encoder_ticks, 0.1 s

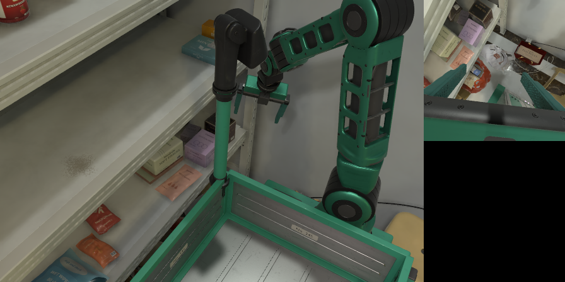R joints -98 5 -37 135 3 23 -142, 500 327 442, 23 23 -95, 37 -92 -14, 128. Camera -528 -120 1343, 63 38 -68, 53 -85 2
935,2102,1622,3582,2080,2307,437,128

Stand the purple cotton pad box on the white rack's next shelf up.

1011,2218,1585,3543,1912,2255,467,128
